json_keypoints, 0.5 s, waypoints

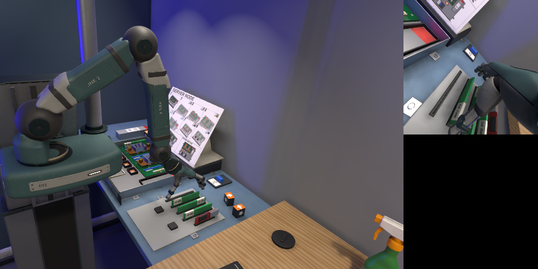R 135 449 896, 11 -1 -99, 4 100 0, 96, tips 15 -29 113, 22 122 113, 4 123 115. Base. Camera 861 -82 1548, -71 57 -40, 59 80 9
{"arm": {"points": [122.4, 449.3, 1015.6, 133.1, 390.7, 896.4, 137.8, 506.6, 896.3], "thumb": [15.0, -29.3, 113.0], "index": [21.7, 122.4, 113.1], "middle": [4.0, 122.6, 114.6]}, "base": [0.0, 0.0, 0.000]}

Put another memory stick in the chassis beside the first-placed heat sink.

{"arm": {"points": [127.3, 449.8, 1013.5, 138.7, 391.5, 894.2, 143.4, 507.4, 894.5], "thumb": [15.1, -29.4, 112.4], "index": [21.6, 122.5, 113.0]}}
